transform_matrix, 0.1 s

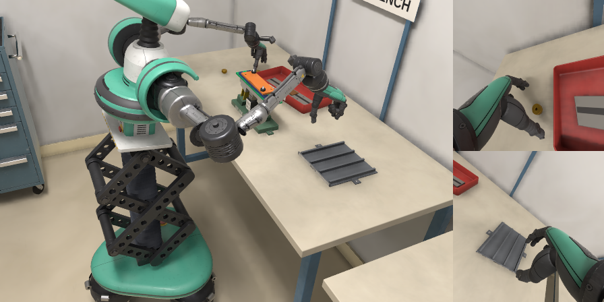R 491 -410 1074, 1 0 -100, 100 -1 1, 65, tips 15 6 125, 24 86 126, 6 87 125, -10 40 66, -21 39 59. L 680 356 899, 0 0 -100, -77 -63 0, 96, tips 16 12 123, 23 -105 125, 7 -104 125, -10 -40 66, -21 -39 60. Base. Camera -279 -1309 1750, 35 73 -58, 91 -41 2
right matrix: 0.011 1.000 0.008 0.491 1.000 -0.011 -0.004 -0.410 -0.003 0.008 -1.000 1.074; gripper: 0.065; thumb: 0.015 0.006 0.125; index: 0.024 0.086 0.126; middle: 0.006 0.087 0.125; ring: -0.010 0.040 0.066; little: -0.021 0.039 0.059
left matrix: 0.633 -0.774 0.004 0.680 -0.774 -0.633 -0.004 0.356 0.005 0.000 -1.000 0.899; gripper: 0.096; thumb: 0.016 0.012 0.123; index: 0.023 -0.105 0.125; middle: 0.007 -0.104 0.125; ring: -0.010 -0.040 0.066; little: -0.021 -0.039 0.060
base: 0.000 0.000 0.000

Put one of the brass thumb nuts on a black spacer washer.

right gripper: 0.066; thumb: 0.016 0.006 0.125; little: -0.021 0.039 0.058
left thumb: 0.015 0.010 0.124; index: 0.024 -0.101 0.125; middle: 0.006 -0.103 0.125; little: -0.021 -0.039 0.059
